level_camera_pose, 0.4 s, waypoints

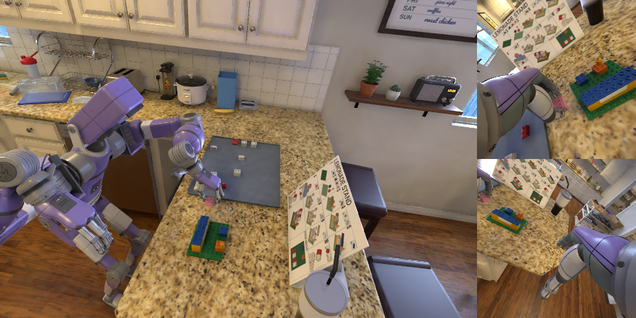R -336 537 383, 0 100 0, 96 0 -28, 96, tips 15 -12 123, 21 106 124, 4 106 125, -13 107 122. L -60 691 676, 1 100 0, -99 1 14, 25, tips 15 -27 124, 24 -67 126, 7 -67 125, -10 -43 56. Base. Camera 782, 5 58 81, 100 -8 0
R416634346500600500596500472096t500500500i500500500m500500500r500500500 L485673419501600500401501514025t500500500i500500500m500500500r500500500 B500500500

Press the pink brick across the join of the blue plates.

L481673398502600499401502514010t505463483i497520493m499519492
